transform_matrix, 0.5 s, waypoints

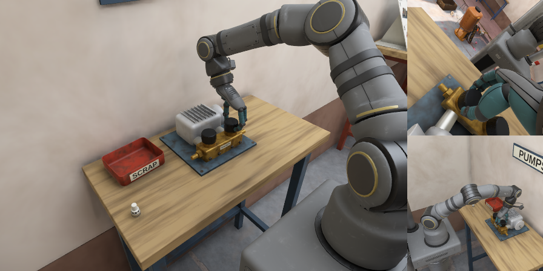R 468 -75 906, 14 0 -99, -99 -1 -14, 33, tips 13 16 104, 19 61 105, 4 63 105. Base. Camera 15 385 1325, 64 -50 -59, -62 -78 -1
matrix: 0.007 -0.990 0.142 0.468 -1.000 -0.007 0.001 -0.075 0.000 -0.142 -0.990 0.906; gripper: 0.033; thumb: 0.013 0.016 0.104; index: 0.019 0.061 0.105; middle: 0.004 0.063 0.105
base: 0.000 0.000 0.000

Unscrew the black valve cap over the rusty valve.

matrix: 0.007 -0.990 0.140 0.468 -1.000 -0.007 -0.001 -0.075 0.002 -0.140 -0.990 0.906; gripper: 0.018; thumb: 0.013 0.036 0.099; index: 0.018 0.049 0.102; middle: 0.004 0.054 0.103
